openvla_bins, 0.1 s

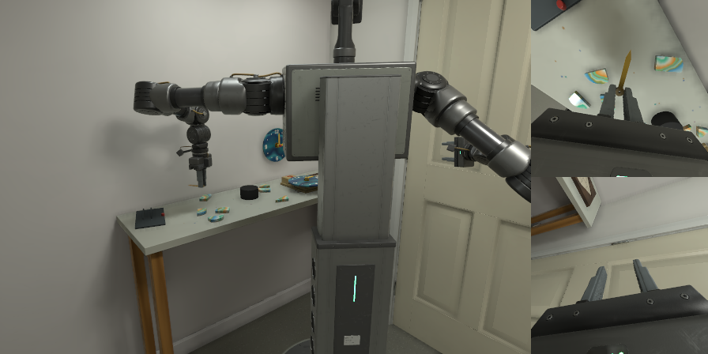R 713 -101 1336, -17 -9 98, -6 -99 -10, 48. L -265 29 1416, 2 96 26, 33 -25 91, 15. Base. Camera 504, -2 -96 -26

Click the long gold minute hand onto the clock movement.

128 128 128 128 128 128 111 145 125 137 129 134 129 1 128 128 128
